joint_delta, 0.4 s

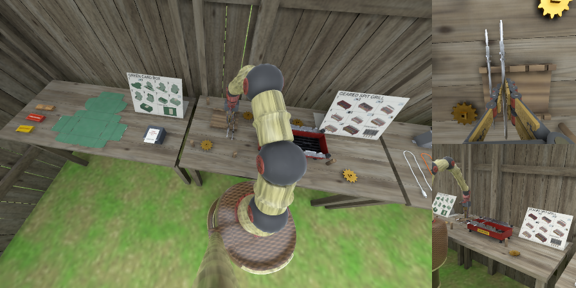R joints 4 27 38 73 0 41 17, 666 -41 66, 0 0 -100, 35 94 0, 7. Torso joints 265. Base. Camera 44 180 917, 46 -9 -88, -18 -98 0

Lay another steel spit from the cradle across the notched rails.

R568402521590500491432493 B500500500
